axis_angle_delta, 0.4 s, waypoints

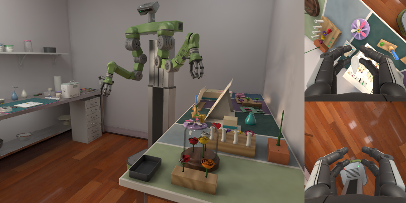R 420 -198 115, 37 0 -93, -20 -98 -8, 31, tips 18 -24 146, 18 23 147, -18 23 147, -18 -23 147. L 251 597 313, 17 29 -94, -56 -76 -33, 18, tips 18 17 146, 18 -17 146, -18 -18 146, -18 18 146. Base. Camera 1422 1248 437, -73 -65 -22, -67 75 1

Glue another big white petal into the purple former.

right position: 0.1 0.0 0.0; gripper: 3.2; thumb: 0.0 0.0 0.0; index: 0.0 0.1 0.0; middle: 0.0 0.1 0.0; ring: 0.0 -0.1 0.0
left position: 1.0 -1.5 -9.2; rotation: -0.26 0.07 -0.96 30.5; gripper: 1.7; thumb: 0.0 -0.1 0.0; index: 0.0 -0.1 0.0; middle: 0.0 0.1 -0.1; ring: 0.0 -0.1 0.0
base: 0.0 0.0 0.0
